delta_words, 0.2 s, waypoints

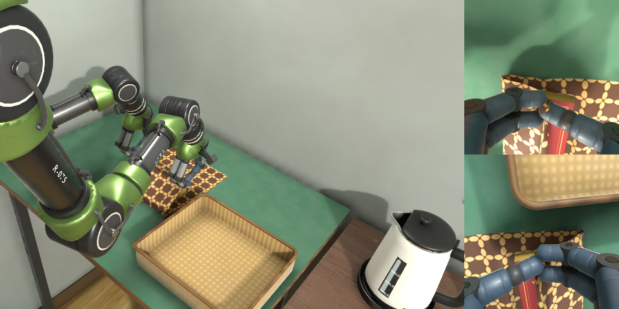R -52 735 847, -10 98 -15, -60 -18 -78, 0, tips 0 -7 129, 12 4 131, -12 4 131. L -212 737 963, -11 98 -14, 60 18 78, 0, tips 0 6 130, 12 -4 131, -12 -5 131. Base. Camera 806, 6 59 80, 99 -10 0

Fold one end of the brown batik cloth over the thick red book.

R right 12 down 34 away 17 tipnear 1 tipleft 1 open 1t500509494i500493496m500493496 L right 12 down 30 away 17 tipnear 1 tipleft 1t500491493i500507496m500508495 B500500500
